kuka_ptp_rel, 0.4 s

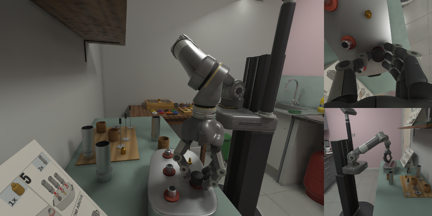R joints -17 57 68 94 -80 83 -92, 342 511 132, 0 0 -100, -97 23 0, 34, tips 0 -29 176, 30 23 178, 0 28 179, -30 24 178. Torso joints 742. Base. Camera 446 896 419, 2 -97 -24, -100 -3 4

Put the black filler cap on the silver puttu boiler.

PTP_REL {A1 -0.34, A2 -1.35, A3 -1.42, A4 0.49, A5 2.02, A6 -1.65, A7 41.56}
GRIP(17.8)
SET_thumb({thumb_x 0.0, thumb_y 6.0, thumb_z -1.7})
SET_index({index_x 0.0, index_y -2.7, index_z -0.9})
SET_middle({middle_x 0.0, middle_y -3.9, middle_z -1.0})
SET_ring({ring_x 0.0, ring_y -2.7, ring_z -0.9})
